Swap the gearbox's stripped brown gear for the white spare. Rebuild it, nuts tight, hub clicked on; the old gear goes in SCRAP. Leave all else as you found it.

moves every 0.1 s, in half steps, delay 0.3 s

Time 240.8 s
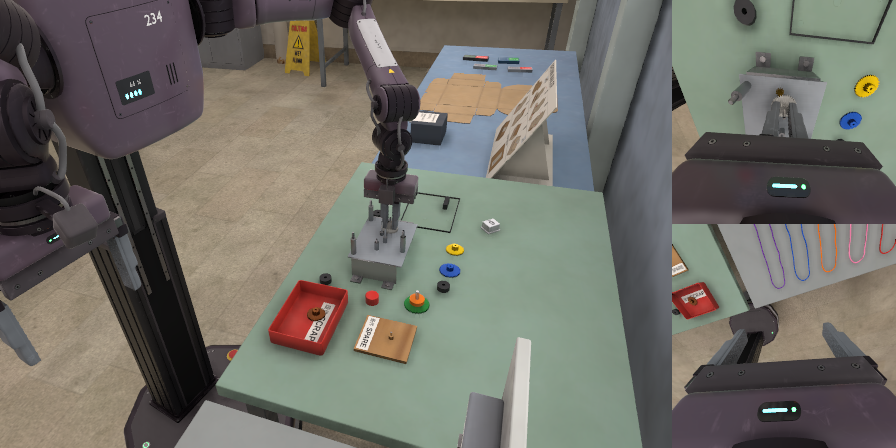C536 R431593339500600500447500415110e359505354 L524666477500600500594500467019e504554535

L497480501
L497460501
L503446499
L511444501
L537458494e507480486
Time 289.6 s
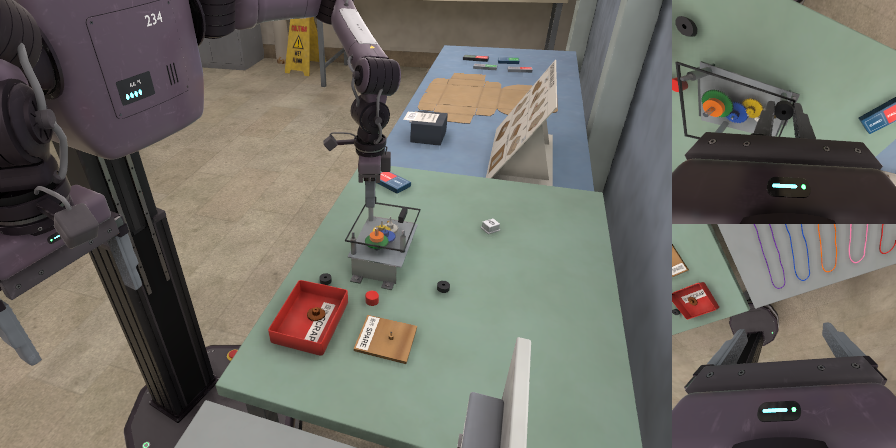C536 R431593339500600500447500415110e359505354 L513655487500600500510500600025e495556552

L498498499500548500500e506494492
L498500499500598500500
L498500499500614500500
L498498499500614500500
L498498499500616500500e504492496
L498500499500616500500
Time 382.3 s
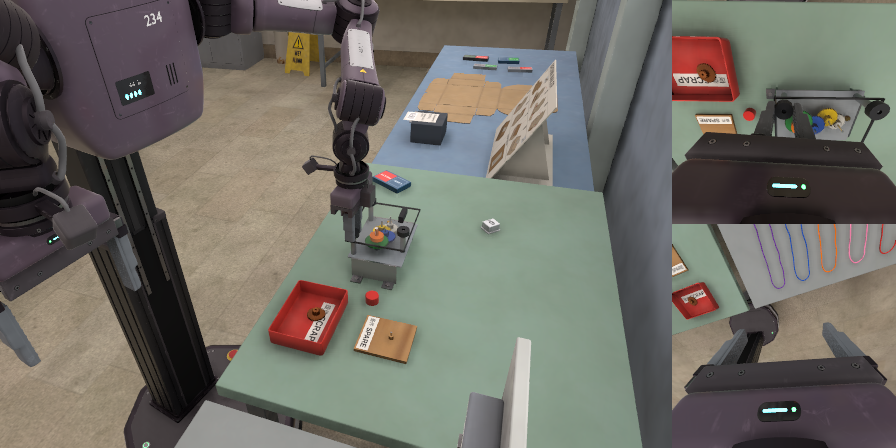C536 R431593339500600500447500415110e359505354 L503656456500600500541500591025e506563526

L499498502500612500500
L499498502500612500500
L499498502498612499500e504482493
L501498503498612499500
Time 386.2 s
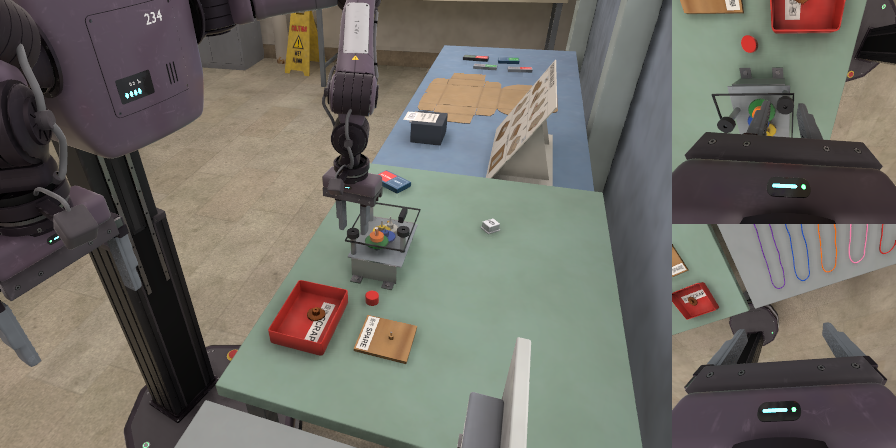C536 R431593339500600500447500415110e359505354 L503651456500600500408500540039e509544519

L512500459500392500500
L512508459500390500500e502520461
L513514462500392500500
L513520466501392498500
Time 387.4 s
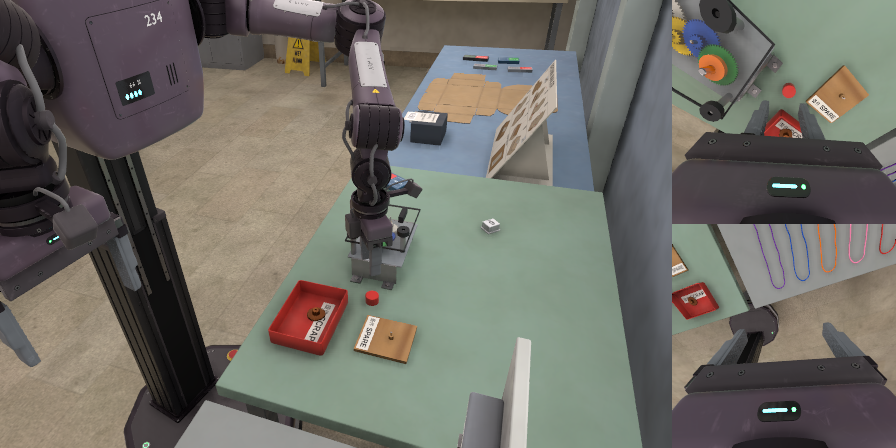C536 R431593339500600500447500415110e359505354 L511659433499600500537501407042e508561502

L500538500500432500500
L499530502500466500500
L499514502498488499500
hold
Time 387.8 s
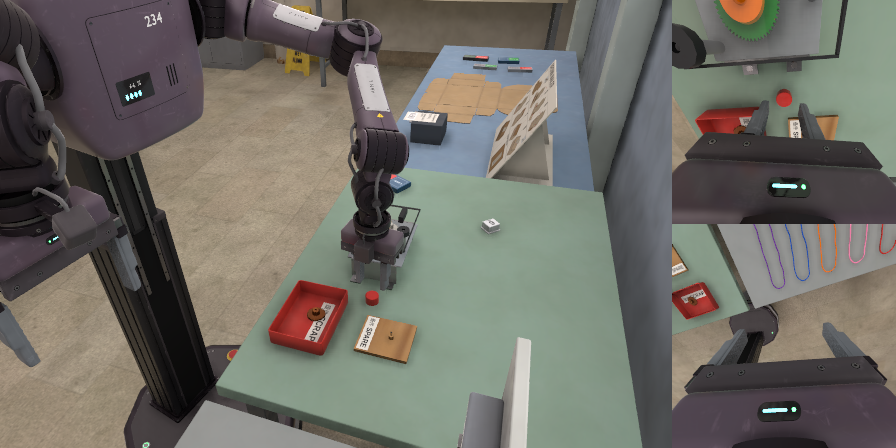C536 R431593339500600500447500415110e359505354 L511669431500600500591500458042e506570499

L501498503500500500500
hold
hold
L496514503
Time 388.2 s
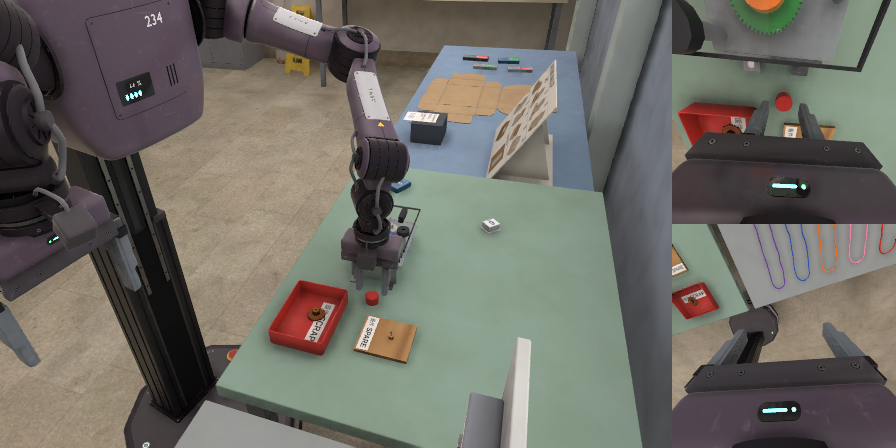C536 R431593339500600500447500415110e359505354 L511672431500600500594500466042e505573499

L496530503
L496532503
L499522502
L499512502
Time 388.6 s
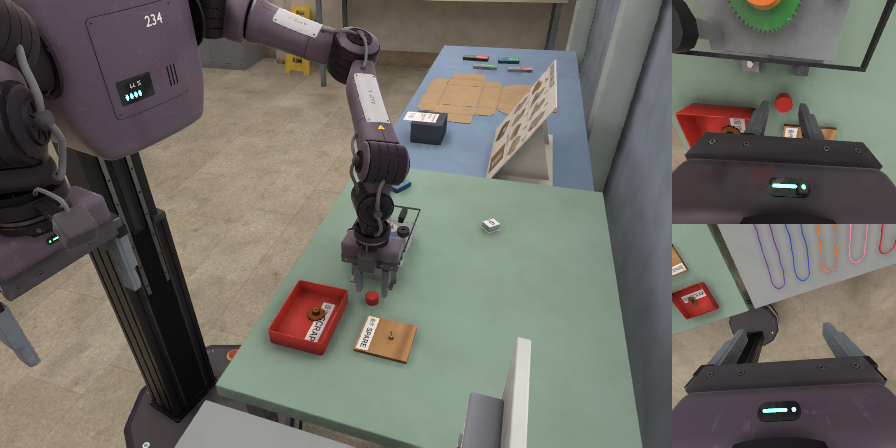C536 R431593339500600500447500415110e359505354 L511675431500600500594500466042e505574498

hold
hold
L498498504500500500460
L498498504500500500460
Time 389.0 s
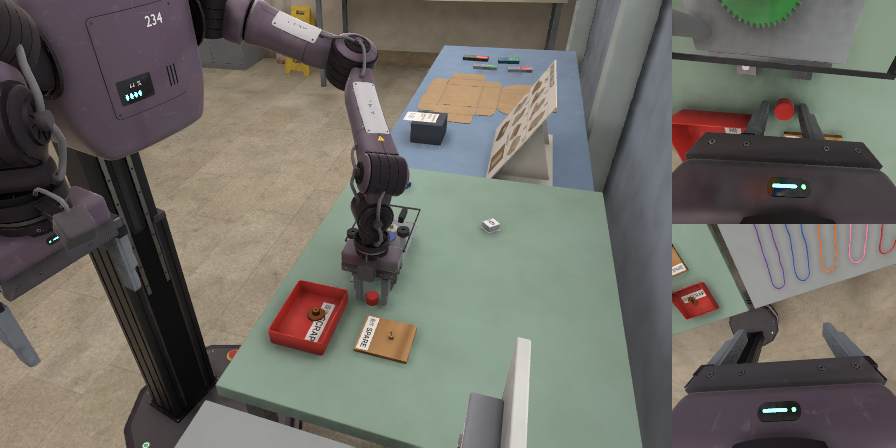C536 R431593339500600500447500415110e359505354 L511679431500600500594500466042e504576497

L499498502498500499460
hold
L501498503500500500472
hold
hold
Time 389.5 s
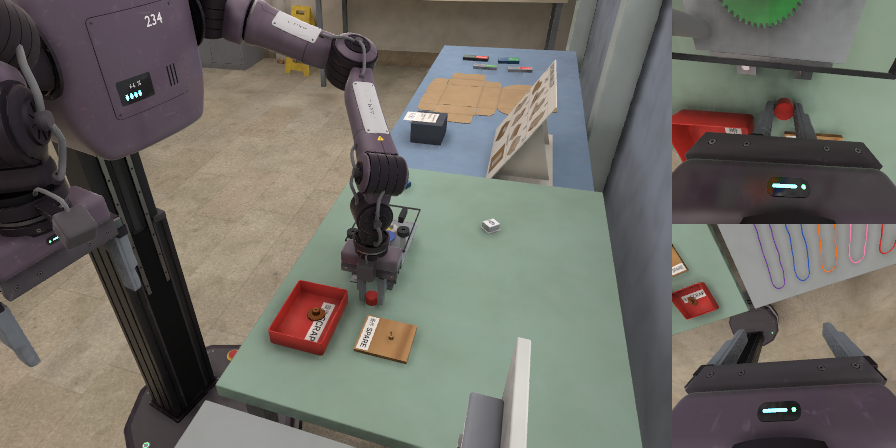C536 R431593339500600500447500415110e359505354 L511679431500600500594500466027e504576497

hold
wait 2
L498480504
L497458505
L501430512
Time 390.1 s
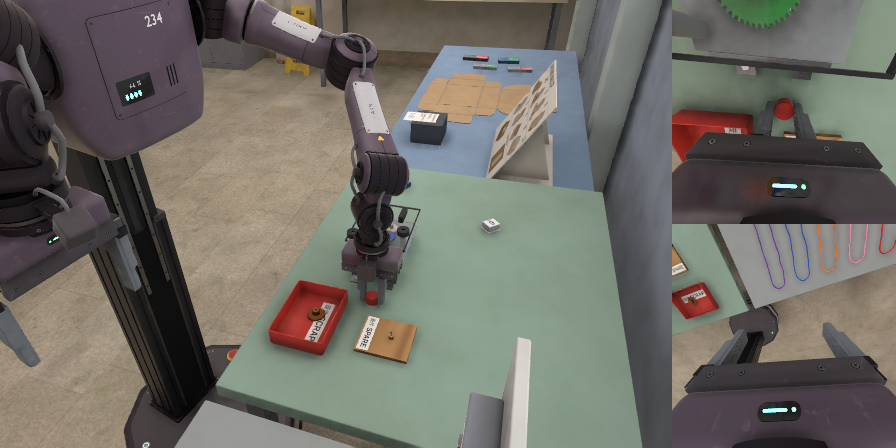C536 R431593339500600500447500415110e359505354 L511679431500600500594500466027e504576497

L503410521e518452527
L506404537e521430538
L506410555e520420546
L509426576e511428566
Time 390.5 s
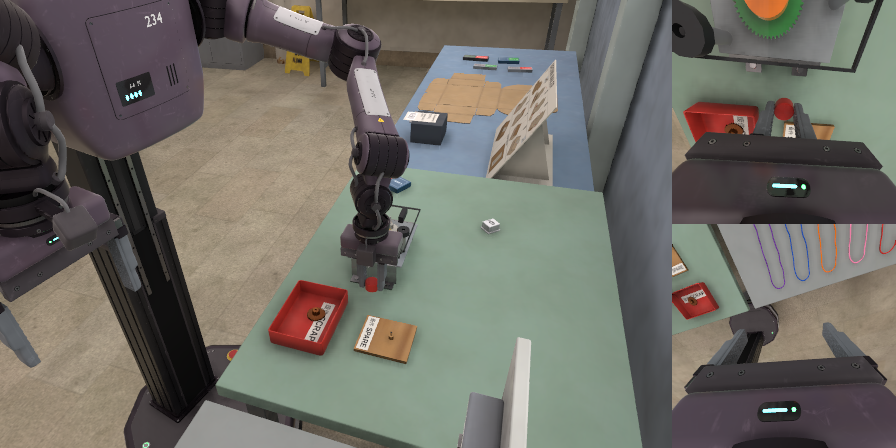C536 R431593338500600500447500415110e359505354 L511668432500600500594499466027e505573500

L511444589e502440575
L512472587
L511494575
L506512550
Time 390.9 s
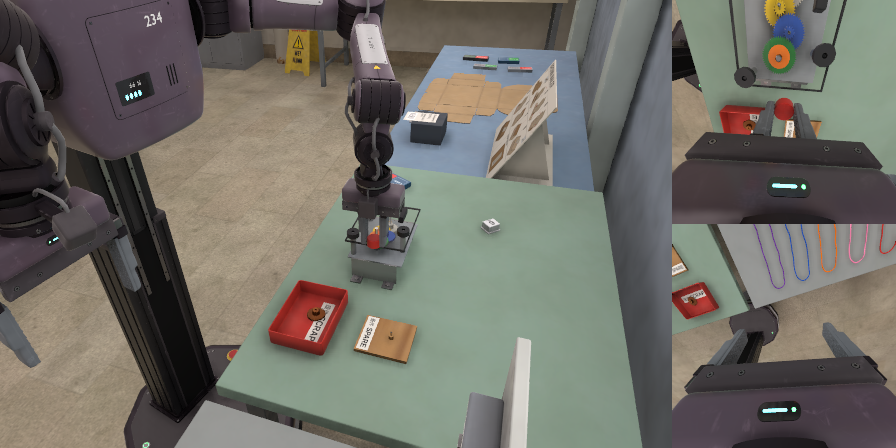C536 R431593339500600500447500415110e359505354 L513650445501600500594499466027e509557513

L502520523
L499514506
L499504502
hold
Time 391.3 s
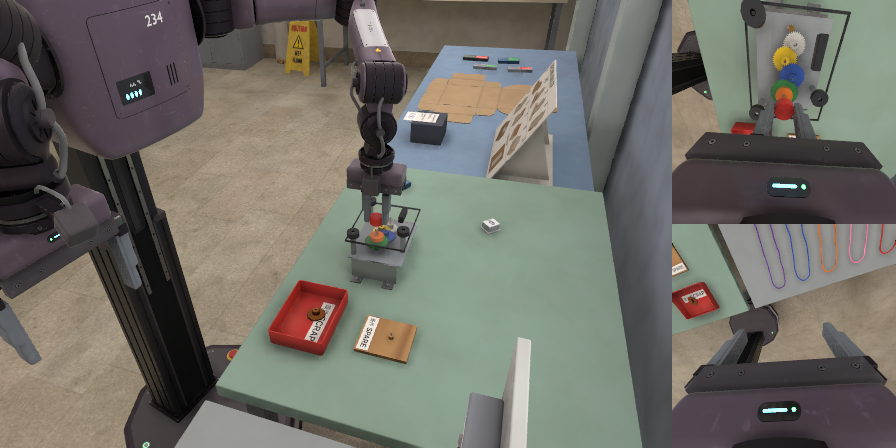C536 R431593339500600500447500415110e359505354 L515649459500600500594500466027e507553527

hold
hold
L499500502
L498502499
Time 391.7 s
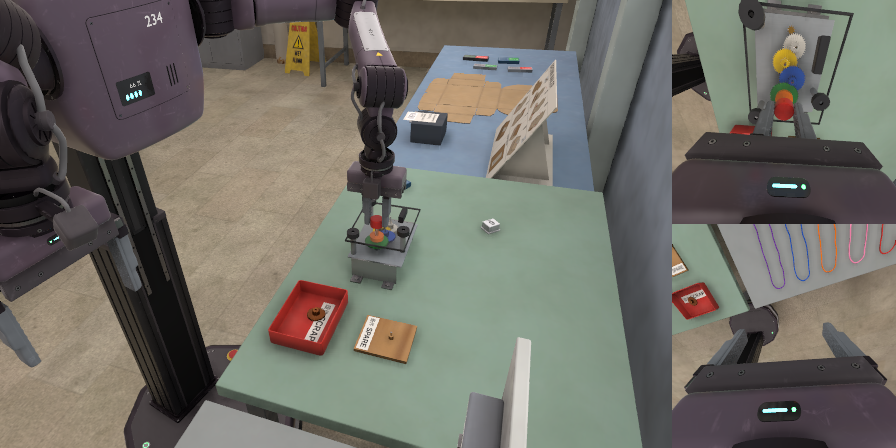C536 R431593339500600500447500415110e359505354 L515651459500600500594500466027e507554527

L498506499
L497508501
L499508502
L499506502
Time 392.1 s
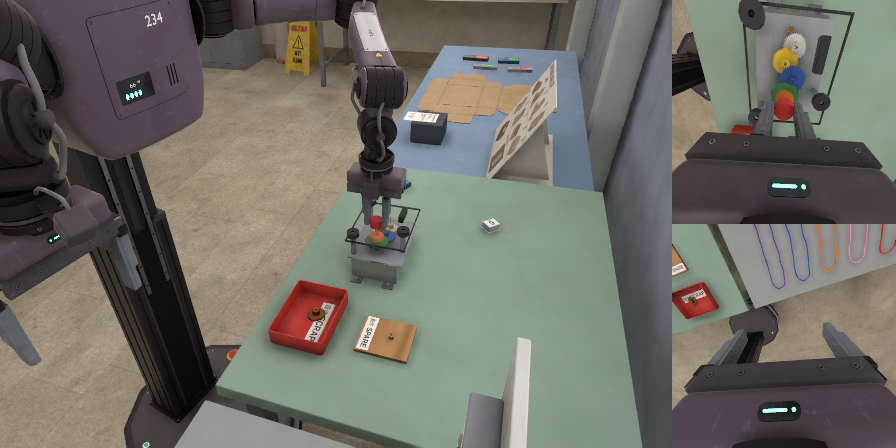C536 R431593339500600500447500415110e359505354 L515651459500600500594500466027e507554527

L498506504
L498508504
L499508502
L499506502
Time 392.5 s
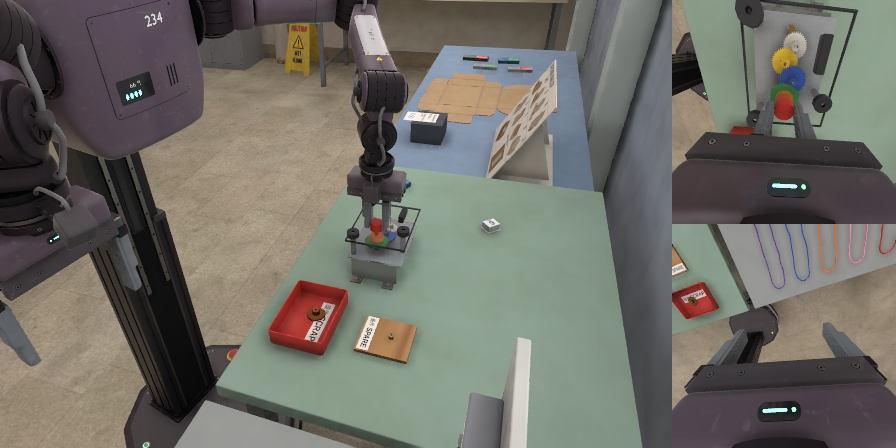C536 R431593339500600500447500415110e359505354 L515653459500600500594500466027e507555526

L497504501
hold
hold
L499498502
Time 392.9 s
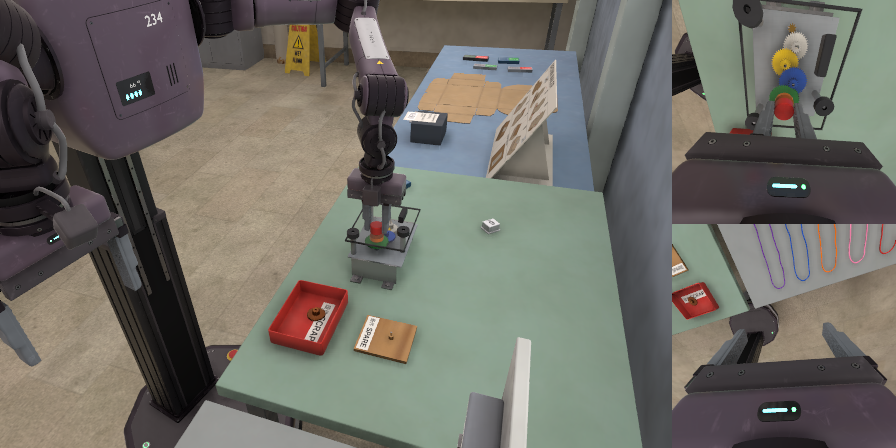C536 R431593339500600500447500415110e359505354 L515655459500600500594500466027e507556526

L499500502
L499504502
L499508502
L499512502
L499516502
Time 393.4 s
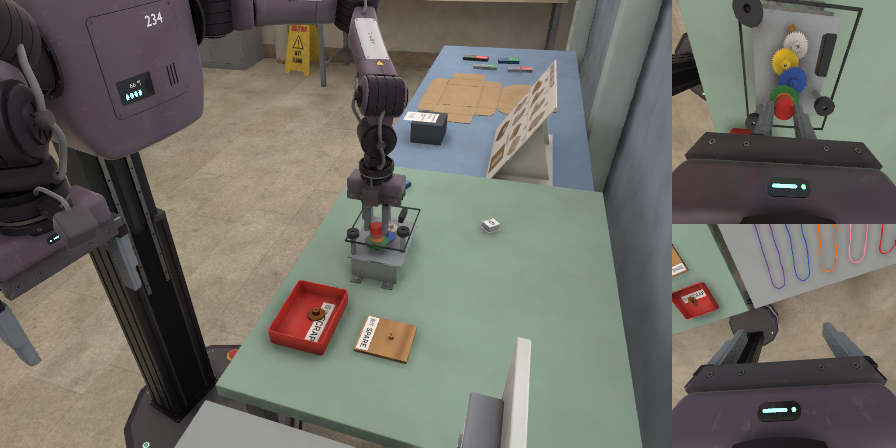C536 R431593339500600500447500415110e359505354 L515655459500600500594500466027e507556526

L499518502
L498520504
L498524504
L498524504
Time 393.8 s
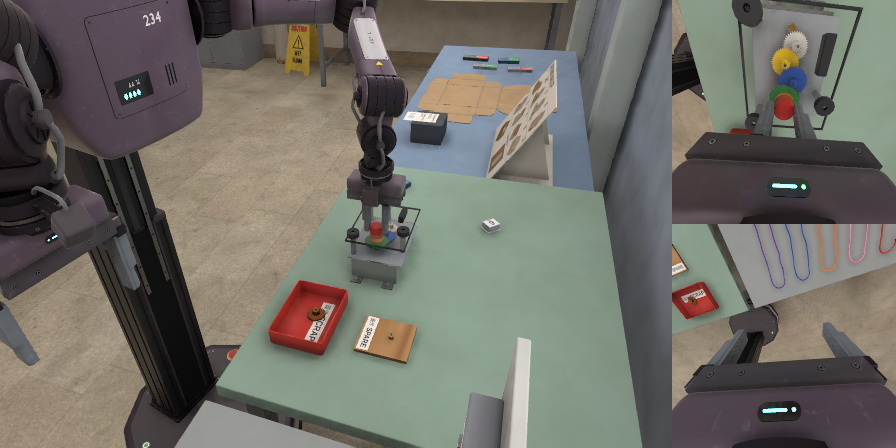C536 R430593339500600500447500415110e359505354 L515655459500600500594500466027e507556526

hold
hold
hold
L498518504
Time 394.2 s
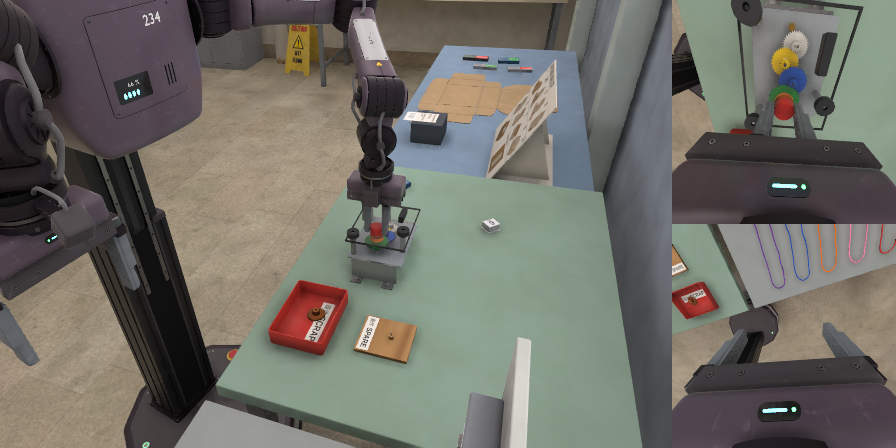C536 R430593339500600500447500415110e359505354 L515655459501600500594500466027e507556525

L498510504
L498504504
L498498504
L498494504
L498490504
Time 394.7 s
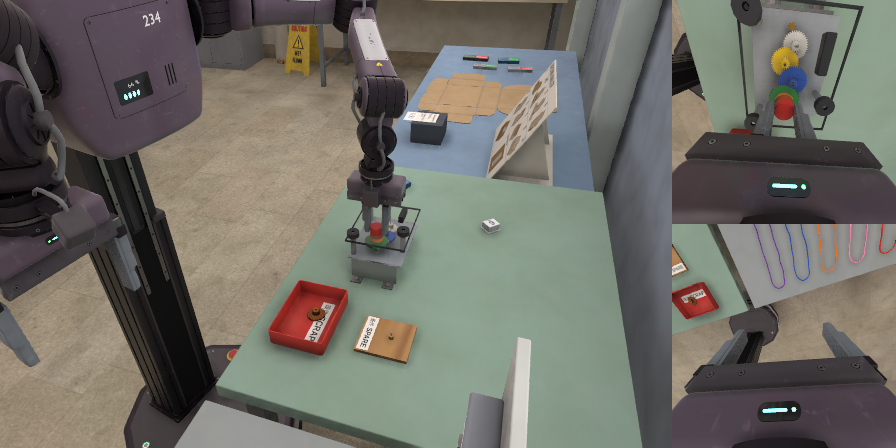C536 R431593339500600500447500415110e360505354 L515655459500600500594500466027e507556525

hold
hold
L496496503
L496500503500500500515
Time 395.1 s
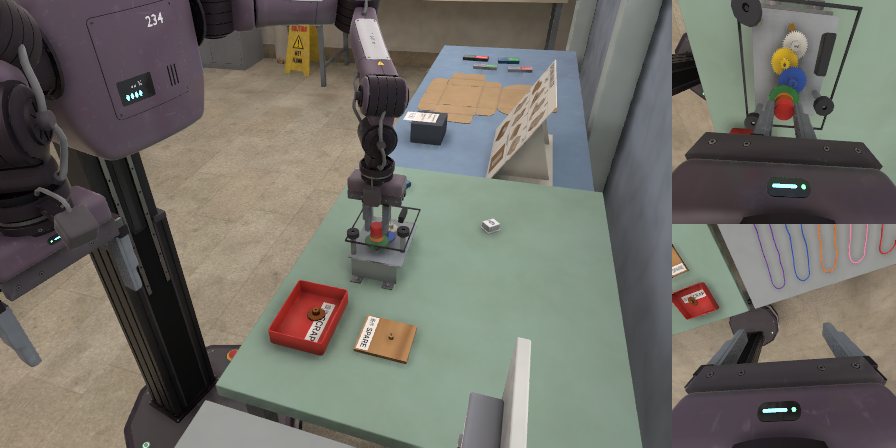C536 R431593339500600500447500415110e359505354 L515655459500600500594500466027e507556526

hold
hold
hold
L498500504
hold
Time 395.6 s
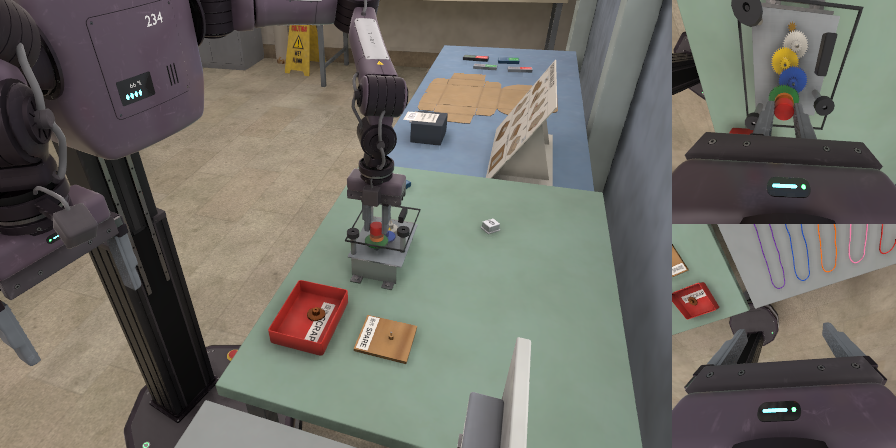C536 R431593339500600500447500415110e359505354 L515655459500600499594499466027e507556527

hold
hold
L499484502e502490496
L499468502500500500528e503480495
L497452501
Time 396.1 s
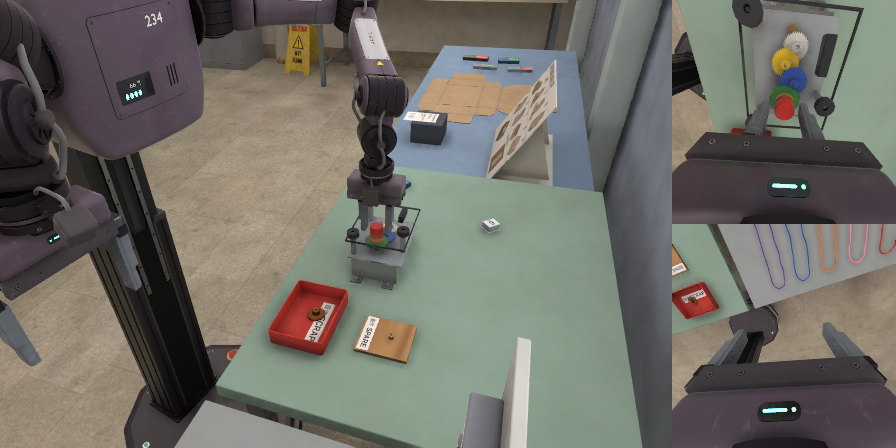C536 R431593339500600500447500415110e359505354 L515655459500600500594500466042e507556526

L494440504
Re507498499 L482426509e497456510
L467418512e496432509
L456420516e491428513
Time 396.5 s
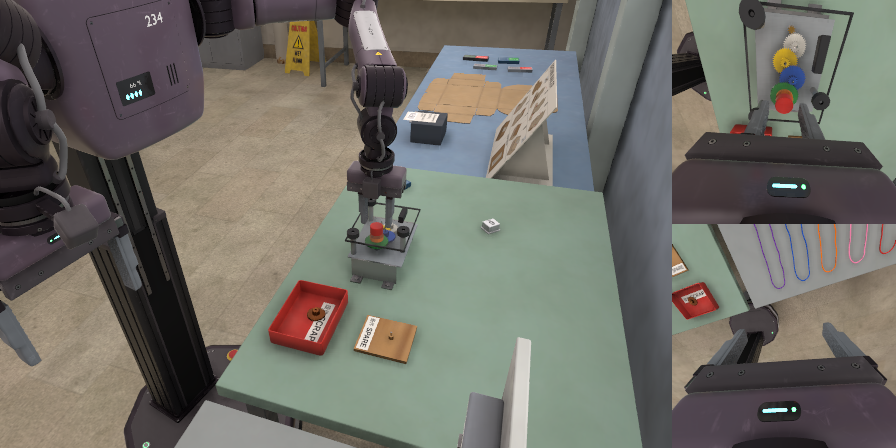C536 R431593339500600500447500415110e359505354 L515649459500600500594500466046e507552527

L450430520e487432513
L450444520e485438512
L455458518e487456504
L469476513
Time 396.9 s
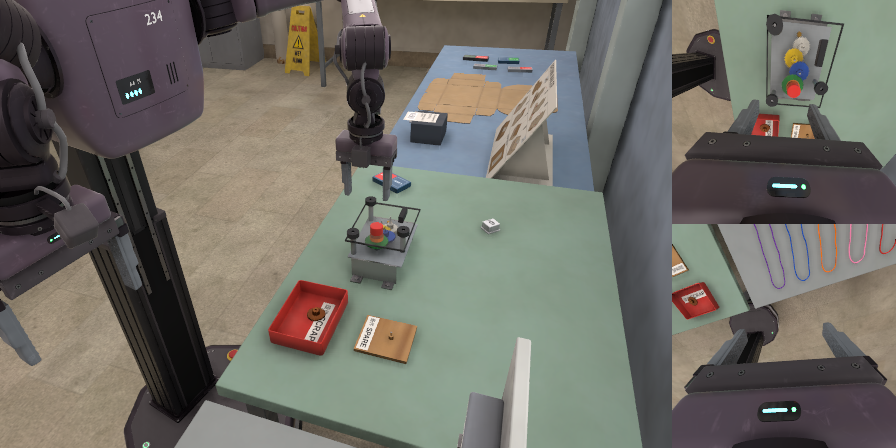C536 R431593339500600500447500415110e359505354 L509632461500600499594500466070e506540531

L479490510
hold
hold
hold
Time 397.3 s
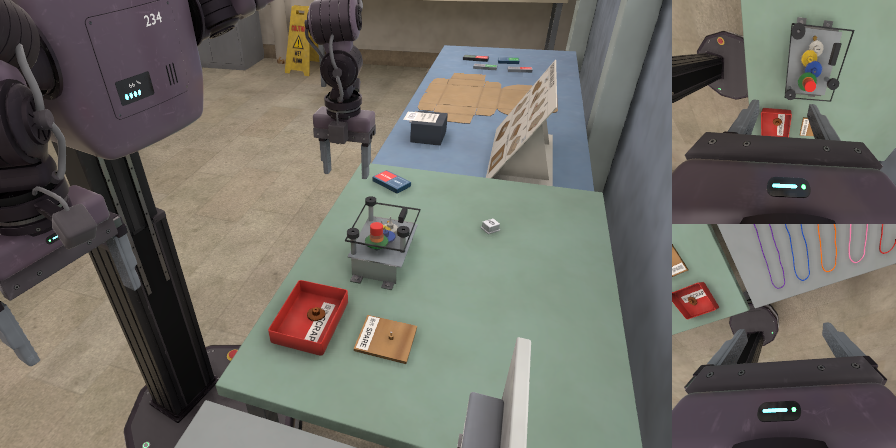C536 R431593339500600500447500415110e359505354 L500623464500600500594500466070e503530534

hold
hold
hold
hold
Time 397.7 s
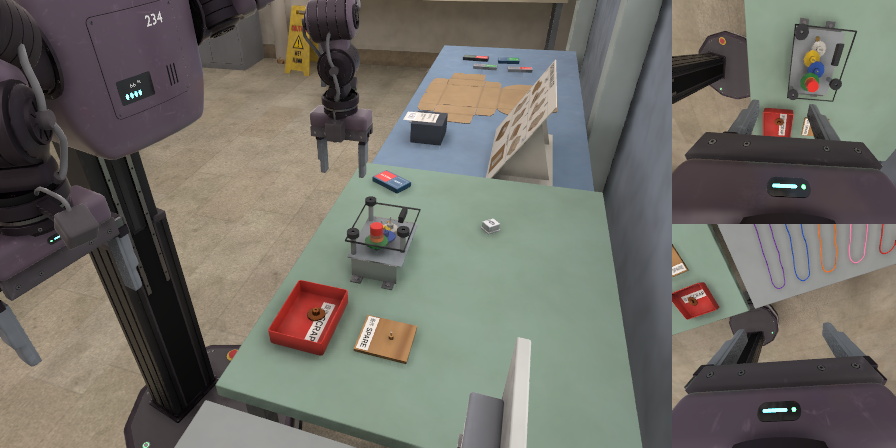C536 R431593339500600500447500415110e359505354 L499622465500600500594500466070e502531535

hold
hold
hold
hold
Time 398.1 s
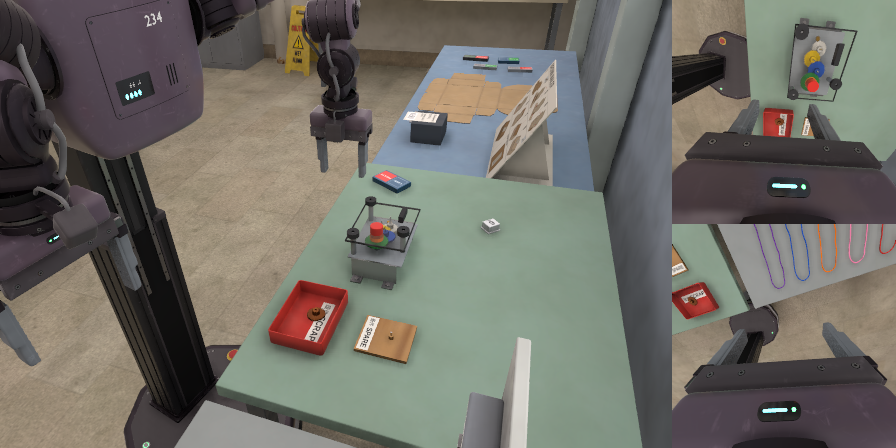C536 R431593339500600500447500415110e359505354 L499622465500600500594500466070e502531535

hold
hold
hold
hold
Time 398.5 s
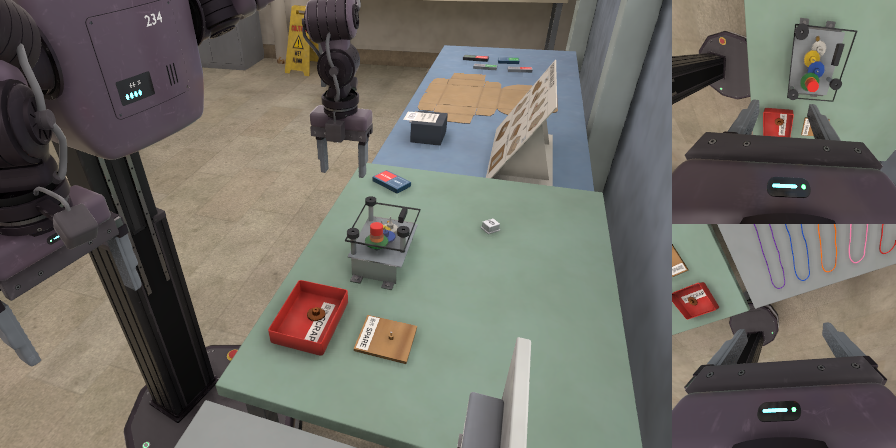C536 R431593339500600500447500415110e359505354 L499622465500600500594500466070e502531535

done
